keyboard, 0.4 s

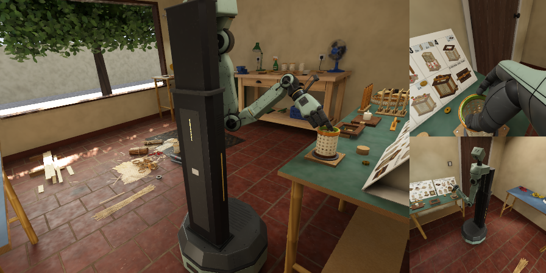R 502 338 869, 61 76 -22, -33 -1 -94, 31, tips 20 21 149, 20 91 150, 8 53 89, -13 49 79. Base. Camera 499, -3 37 93, 100 8 0

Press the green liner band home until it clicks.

> f2 s1 x8 thumb 0 4 0 index 0 -6 -1
